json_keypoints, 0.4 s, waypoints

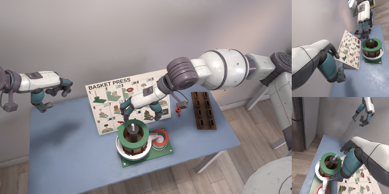R 569 55 331, -7 9 -99, 46 89 5, 101, tips 21 -2 153, 30 119 155, 6 119 154. L 728 316 418, -1 -2 -100, -39 92 -1, 23, tips 24 -28 133, 25 -88 135, 8 -54 93. Base. Camera 248 231 1018, 48 -28 -83, -48 -88 3
{"right": {"points": [576.8, 44.2, 450.1, 541.0, 1.7, 327.7, 596.9, 108.8, 334.0], "thumb": [21.3, -2.0, 152.8], "index": [29.9, 119.4, 154.5], "middle": [5.6, 119.2, 154.0]}, "left": {"points": [729.5, 317.8, 538.1, 720.0, 335.5, 417.8, 736.8, 295.5, 418.5], "thumb": [24.0, -27.6, 132.9], "index": [25.2, -88.4, 135.2], "middle": [8.5, -54.3, 92.8]}, "base": [0.0, 0.0, 0.000]}

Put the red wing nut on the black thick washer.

{"right": {"points": [573.0, -55.2, 430.1, 542.1, -80.4, 308.6, 584.9, -3.2, 313.9], "thumb": [21.4, 15.9, 152.8], "index": [29.9, 102.4, 154.5], "middle": [5.6, 101.4, 154.0]}, "left": {"points": [729.1, 316.6, 538.7, 719.6, 334.5, 418.4, 736.4, 294.4, 419.0], "thumb": [24.1, -27.7, 132.9], "middle": [8.5, -54.3, 93.0]}, "base": [-0.1, -0.1, 0.000]}
